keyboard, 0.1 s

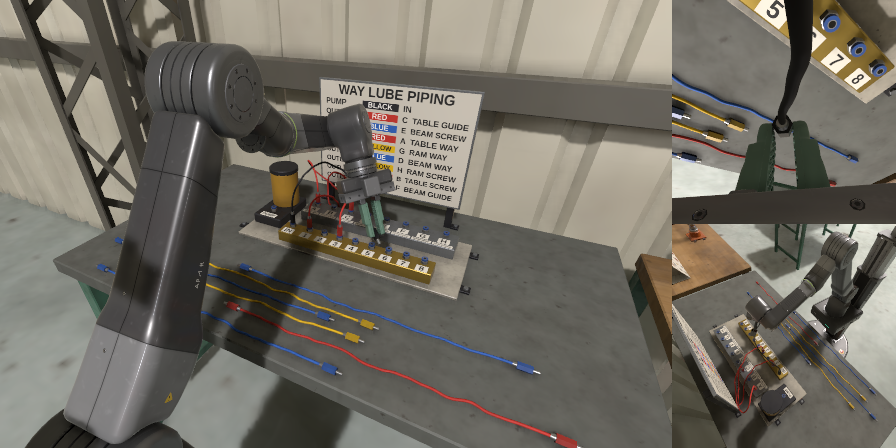R 85 417 640, 24 89 -38, 94 -11 34, 13. Base. Camera 1356, 0 53 85, 100 0 0

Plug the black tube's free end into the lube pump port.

> a13 r8 w13 i3 e2 x13
